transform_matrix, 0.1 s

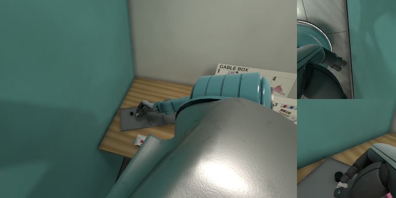R 369 -416 60, 40 51 -76, 79 -61 1, 3, tips 15 34 124, 16 60 125, 7 44 65. L 220 240 -21, 80 -56 -24, 21 -11 97, 96, tips 15 12 123, 21 -106 124, 4 -106 125. Base. Head -58 48. Camera 77 -67 696, 36 -57 -74, -85 -53 0
right matrix: 0.462 0.791 0.400 0.369 0.607 -0.612 0.507 -0.416 0.646 0.009 -0.763 0.060; gripper: 0.003; thumb: 0.015 0.034 0.124; index: 0.016 0.060 0.125; middle: 0.007 0.044 0.065
left matrix: 0.568 0.207 0.796 0.220 0.823 -0.115 -0.557 0.240 -0.024 0.972 -0.236 -0.021; gripper: 0.096; thumb: 0.015 0.012 0.123; index: 0.021 -0.106 0.124; middle: 0.004 -0.106 0.125
base: 0.000 0.000 0.000
head: -1.012 0.836

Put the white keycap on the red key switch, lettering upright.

right matrix: 0.243 0.947 0.209 0.356 0.721 -0.321 0.615 -0.402 0.649 0.001 -0.761 0.064; gripper: 0.000; thumb: 0.016 0.040 0.123; index: 0.016 0.054 0.123
head: -1.009 0.836
